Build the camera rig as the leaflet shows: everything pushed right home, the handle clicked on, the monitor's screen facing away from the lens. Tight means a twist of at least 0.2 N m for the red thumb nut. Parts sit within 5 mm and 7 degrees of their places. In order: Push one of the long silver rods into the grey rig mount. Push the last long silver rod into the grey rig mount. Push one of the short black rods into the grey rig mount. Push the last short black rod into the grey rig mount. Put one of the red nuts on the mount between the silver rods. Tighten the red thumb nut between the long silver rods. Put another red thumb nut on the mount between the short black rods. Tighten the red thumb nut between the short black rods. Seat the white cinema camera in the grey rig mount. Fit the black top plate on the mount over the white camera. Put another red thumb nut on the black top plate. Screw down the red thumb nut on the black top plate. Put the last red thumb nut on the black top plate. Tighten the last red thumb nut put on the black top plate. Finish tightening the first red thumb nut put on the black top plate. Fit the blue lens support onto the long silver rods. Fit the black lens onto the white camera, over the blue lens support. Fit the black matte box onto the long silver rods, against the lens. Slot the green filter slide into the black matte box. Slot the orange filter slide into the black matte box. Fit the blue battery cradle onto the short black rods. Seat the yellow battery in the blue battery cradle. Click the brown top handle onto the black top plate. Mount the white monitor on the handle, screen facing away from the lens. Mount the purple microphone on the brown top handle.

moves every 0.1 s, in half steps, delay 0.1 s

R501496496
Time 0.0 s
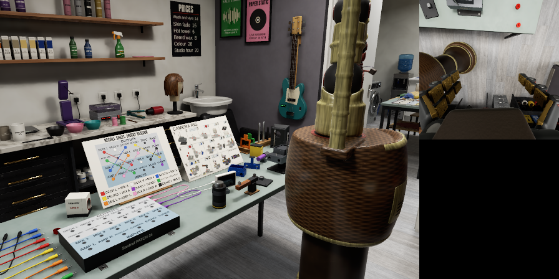C516 R673566628501600500565499576132e634428557

R501500496
R499510498e503514503
R499522498e501528504
R499534496e501540502
R501540496e503544503
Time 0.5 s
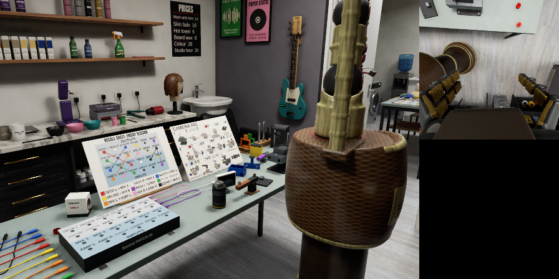C516 R673569628500600500565500576132e634431557

R501550496e505548509
R501546498e504546507
R499538498e501544504
R499534496e501542502
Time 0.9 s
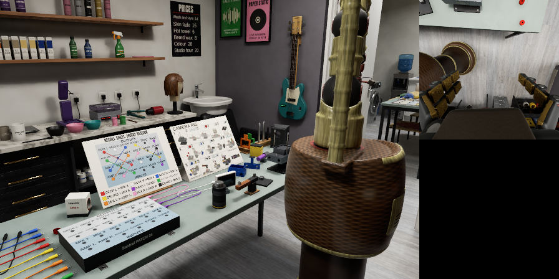C516 R673580628500600500565500576132e635441558

R499536496e503542503
R501538496e504542505
R501536498e503542503
R501536498e501542502
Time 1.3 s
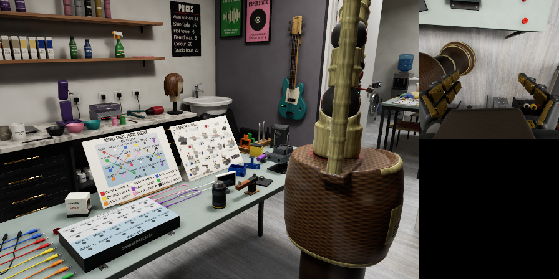C516 R673588628501600500565500576132e635449558

R499536496e501542502
R499538496e503542503
R501536498e503542503
R501536498e503542503
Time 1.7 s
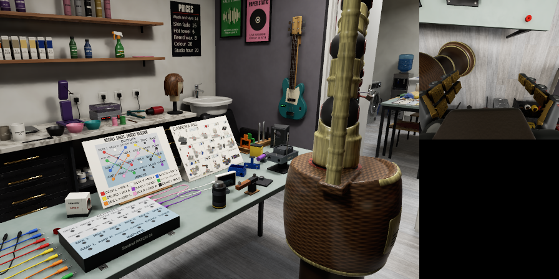C516 R673597628501600500565499576132e635458558

R499534496e501540502
R499534496e501540502
R501528498e500538500
R501518498e499530498
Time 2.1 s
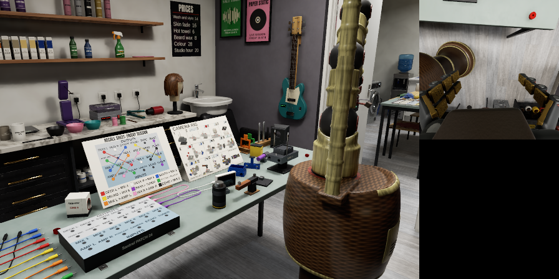C516 R673606628501600500565500576132e635467558

Re499516498
hold
hold
hold
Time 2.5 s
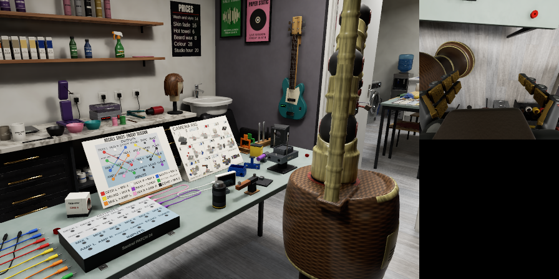C516 R673608628501600500565499576132e634471557

hold
R491498507502502499500
R483498519504506499460
R469498536506510500460
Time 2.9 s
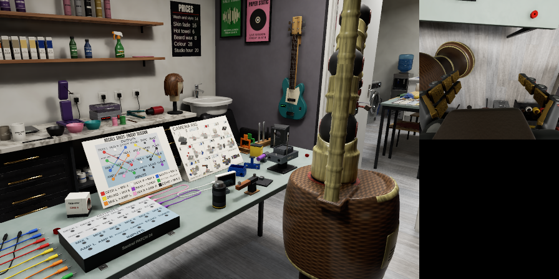C516 R672608628501600501566499575132e634471557

R456496550510512499460
R446496565512516499500
R438496576515520500460
R436496581515520500460
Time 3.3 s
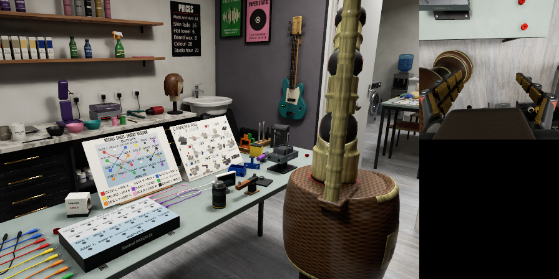C516 R663608640502600507573494568119e631471560

R436496581515520500460
R436494581517520501460
R436494581517520501460
R435494579518520503460
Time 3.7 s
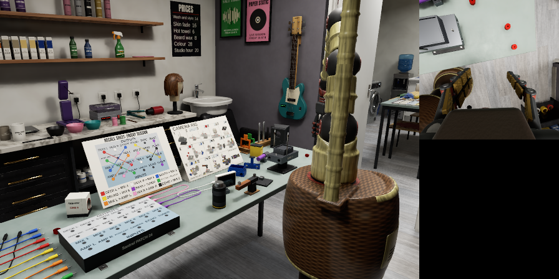C516 R647608660504598518584486553078e624474568

R434496581518520503463
R434496581516520504500
R434494581516518504500
R436494581518518503500
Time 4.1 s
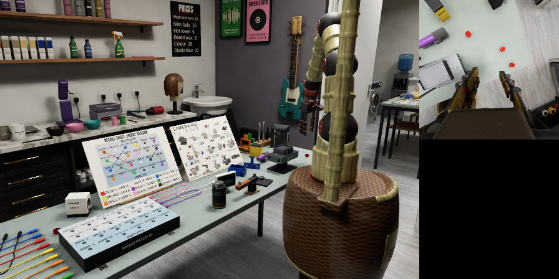C516 R634608676506596527590483540046e619477574

R436494581518520505500
R434494581516520506500
R434494583518518505500
R436494581518518505500
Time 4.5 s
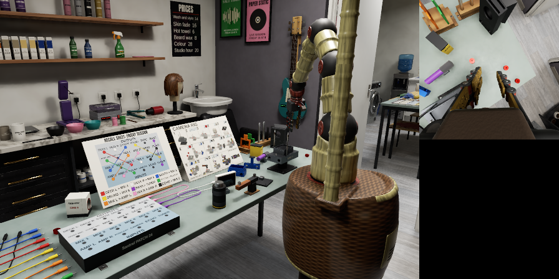C516 R618607697508592538596483522037e611484584

R436494581517518508500
R436494581519518507500
R436494581519518507500
R436494581519518507500
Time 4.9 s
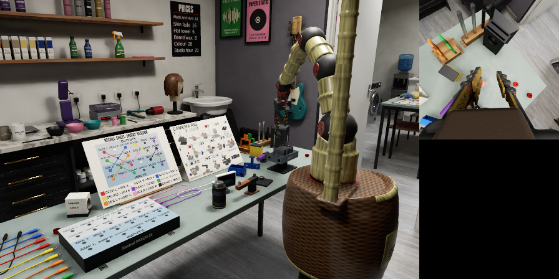C516 R605607713509588546599485509037e606490591

R436494583517518508500
R438494580517518510500
R441494577519516509500
R451498568517514508500
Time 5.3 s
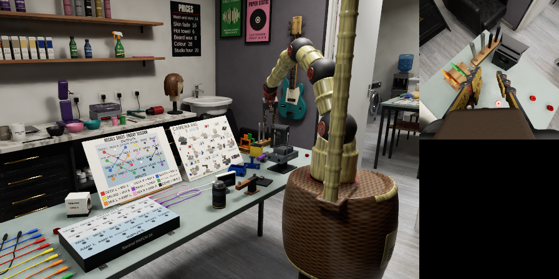C516 R590607731511583555599491494037e598501600

R461504561515512508500
R476508548512510507500
R489512534510508505500
R497510520507506502500
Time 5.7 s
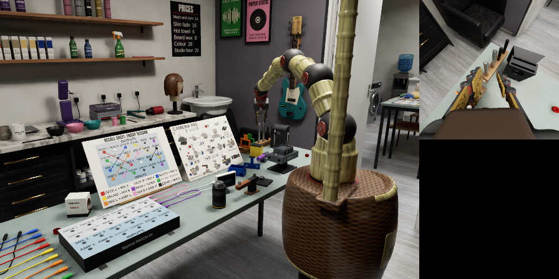C516 R581609745512578561599498483037e593512607

R502506508506502500500
R502500501504500501500
hold
hold
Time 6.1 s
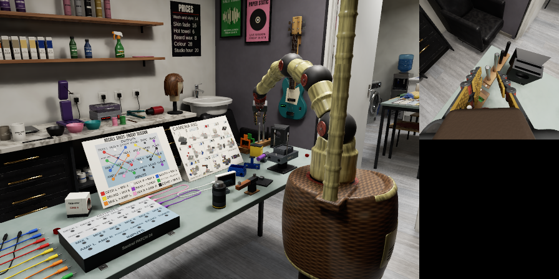C516 R581611748512576564598500481037e593515609

hold
hold
hold
R500492494
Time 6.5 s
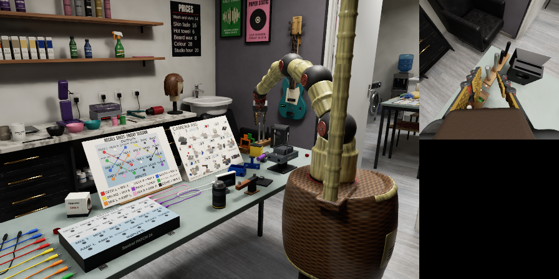C516 R581611748512576564598500481037e593515609

hold
hold
R501496496
hold
hold
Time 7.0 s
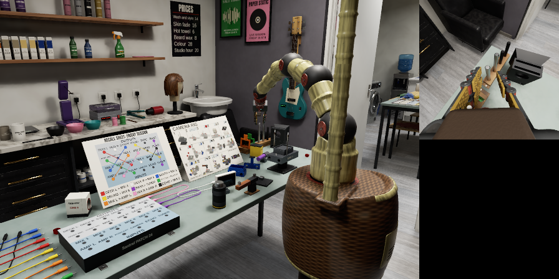C516 R581611748512576564598500481037e593515608

R501498498
R500504500
R498516507
R498526515
R502534522
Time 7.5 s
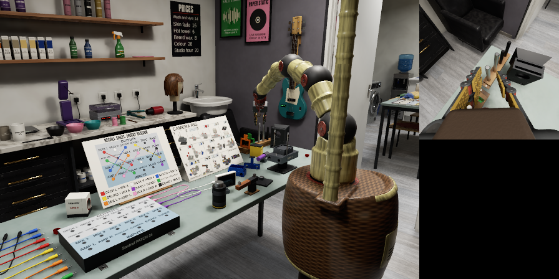C516 R581613750512576564598500481037e592519611

R506534527
R505530524
R503522518
R503510510
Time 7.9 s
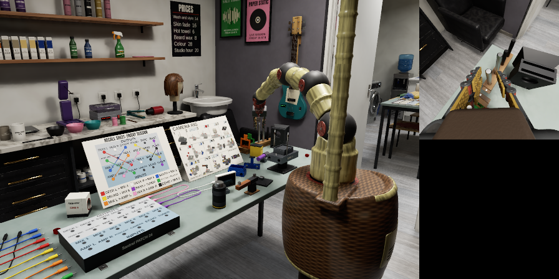C516 R581621755512576563598500481037e592527615

R503504503
R502500499500498500500
hold
hold
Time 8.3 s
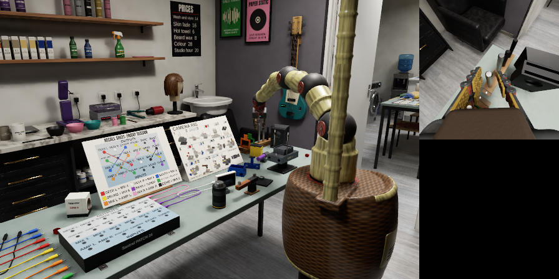C516 R582624757512576564598500481037e592530616

R501494496502500499470
hold
hold
hold
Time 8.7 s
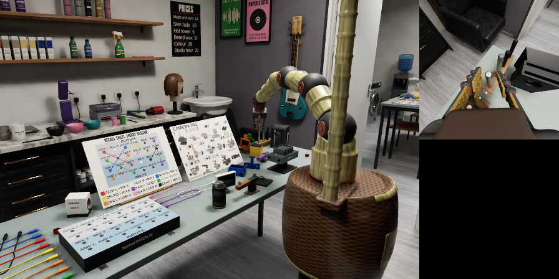C516 R582623757512576564598500482037e592530616

hold
hold
hold
hold
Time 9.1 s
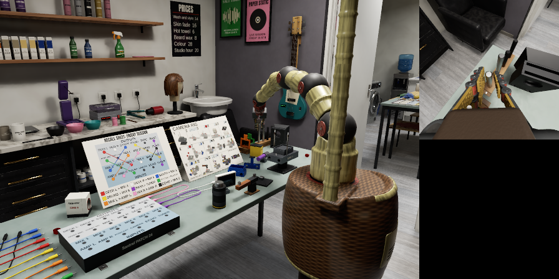C516 R582624757512576564598500482018e592530616

hold
hold
hold
hold
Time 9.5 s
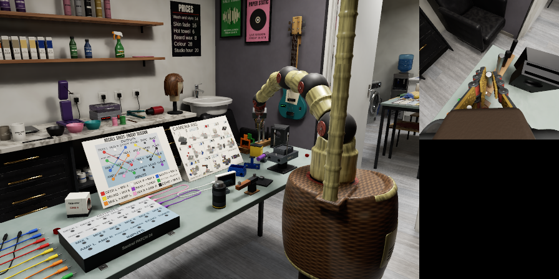C516 R582624757512576564598500482014e592530616

R501490496
R501482496
R501468496
R501458496
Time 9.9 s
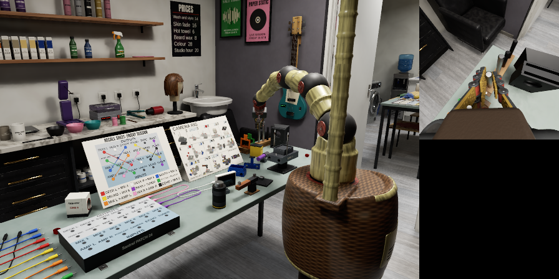C516 R582622757512576564598500482014e593528616

R499448496
R500444492
R498444480
R498450465499500502500
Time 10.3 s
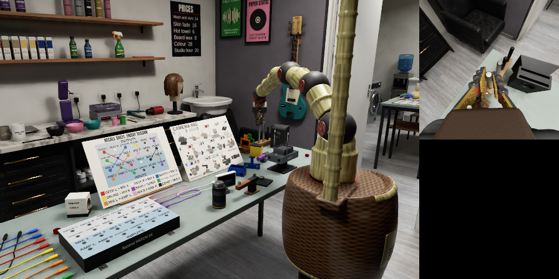C516 R582613757512576564598500482014e593523614

R498454442
R496460422497502503500
R495466404493502506500
R493472396490502509500
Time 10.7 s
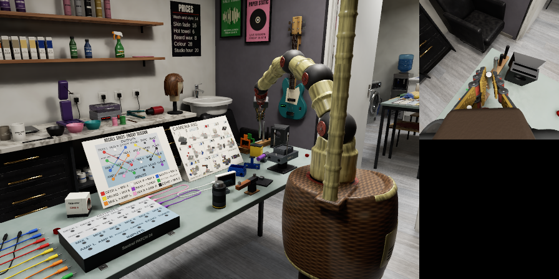C516 R581603743510577563598502481014e594505602

R494480391488502510500
R493486390487504512500
R493488388485504513500
R493488390485502513500
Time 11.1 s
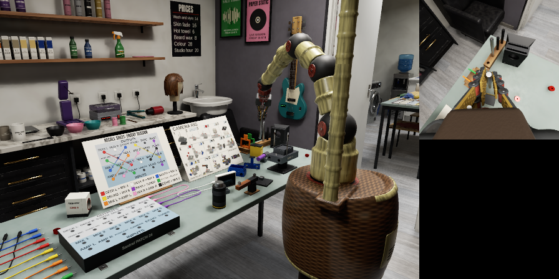C516 R580600723506581558598508479014e596493591

R493488390485502513500
R493486390485504513500
R492484390485504513500
R493486396485504513500
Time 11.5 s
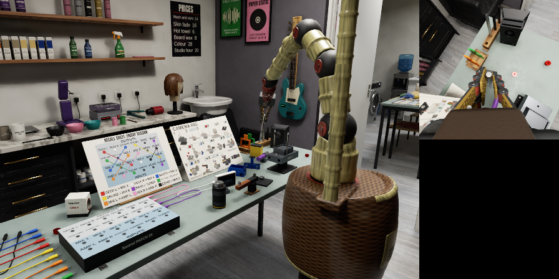C516 R579597699499586550596515476014e598481576

R493494410486502510500
R496502428486502510500
R496512451488502508500
R498516470491502507500
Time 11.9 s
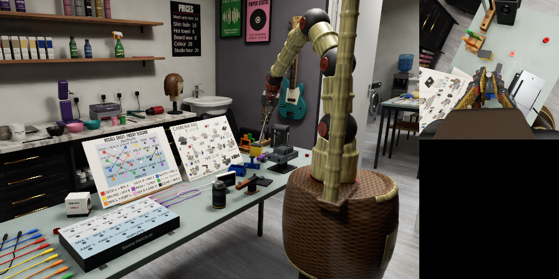C516 R577596680493590542594520472014e601474565

R498516486
R500512494499500502500
R501504496
hold
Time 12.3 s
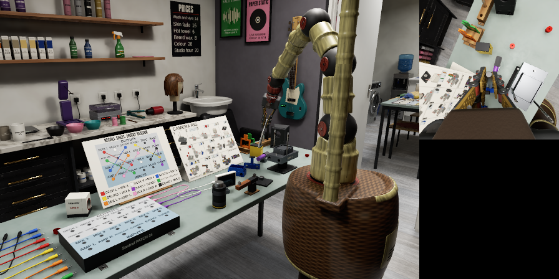C516 R577600676491592539593522470014e601475566

hold
hold
hold
B500497500
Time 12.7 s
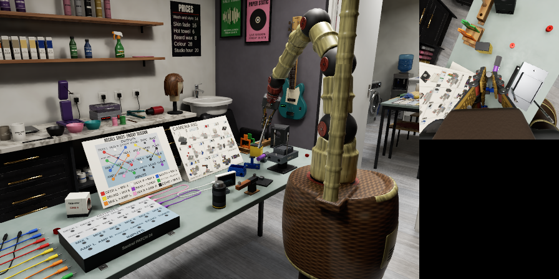C516 R577600676491592539593522471014e601475565

B500492500
R502498499498500501500 B499487500
B499482500
B498476500
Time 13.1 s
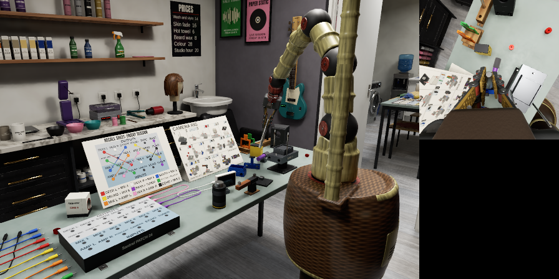C516 R580600679491592538593522470014e603475568

B498471500
B498467500
B498462500
B497458500
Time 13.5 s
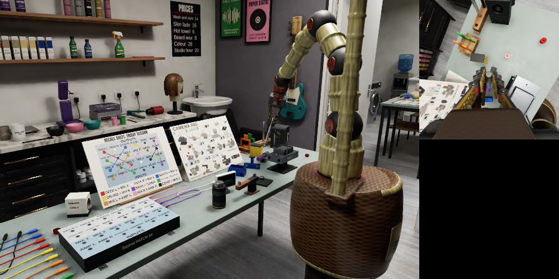C516 R589600689491592538593522470014e612475577

B497454500
B497450500
B497447500
R501496498 B497444500
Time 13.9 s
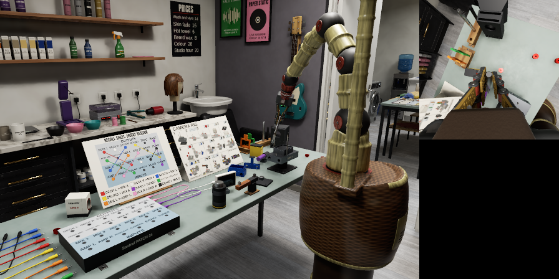C516 R604600704491592538593522470014e626475591

B496441500
B496440501
B496439501
B496437500
